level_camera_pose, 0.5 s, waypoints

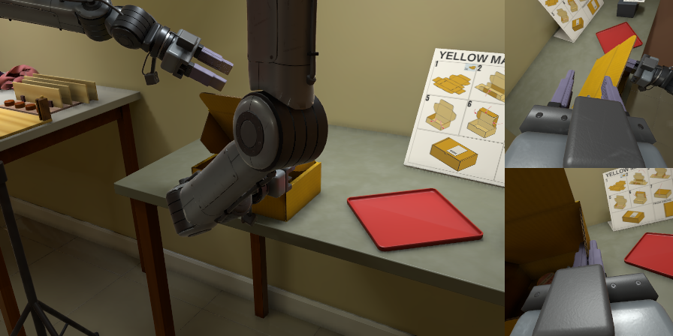R 63 412 972, 62 -4 79, 79 5 -61, 6. L -76 257 1069, 86 52 -2, -22 33 -92, 50. Base. Camera 532, -2 41 91, 100 5 0
R516603493562496579579505439006 L481564517586552498478533408050 B500500500

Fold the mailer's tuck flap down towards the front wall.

R516603493562496579579505438006 L491569509571567478448528419050
